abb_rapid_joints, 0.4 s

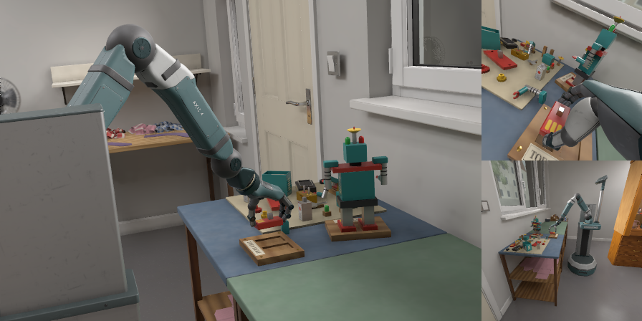R joints 67 33 116 -11 28, 306 -516 78, 32 -3 -95, 1 -100 3, 67, tips 15 6 124, 24 87 125, 6 88 125. Torso joints 561. Base. Camera -1027 -92 557, 94 -26 -22, -28 -96 -8
MoveAbsJ [67.4,32.5,116.3,-11.5,28.2], vmax, fine, tool0;
g_MoveTo 67.0;
Set_thumb [15.1,5.5,124.3];
Set_index [23.9,87.4,125.3];
Set_middle [6.4,87.6,124.9];
Set_torso [560.8];
Set_base [0.0,0.0,0.0];

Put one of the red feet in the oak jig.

MoveAbsJ [67.8,36.4,115.9,-14.9,27.5], vmax, fine, tool0;
g_MoveTo 52.6;
Set_thumb [15.9,21.6,123.5];
Set_index [23.7,78.1,125.2];
Set_middle [6.2,79.3,123.9];
Set_base [-0.2,0.0,0.0];
